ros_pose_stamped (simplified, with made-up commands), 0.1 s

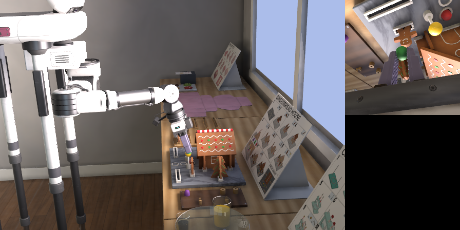R 646 -227 925, 31 -4 -95, 11 99 0, 17. Base. Camera 589 -1731 1529, 0 95 -30, 100 -1 -4
pose: {position: {x: 0.6464, y: -0.2266, z: 0.9251}, orientation: {x: 0.055, y: 0.986, z: -0.011, w: 0.156}}
gripper: {position: 0.0172}
base: {forward: 0.0000, left: 0.0000, turn_left: 0.000}

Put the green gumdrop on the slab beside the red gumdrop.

pose: {position: {x: 0.6263, y: -0.1770, z: 0.9220}, orientation: {x: 0.024, y: 0.987, z: -0.001, w: 0.157}}
gripper: {position: 0.0124}
base: {forward: 0.0000, left: 0.0001, turn_left: 0.000}
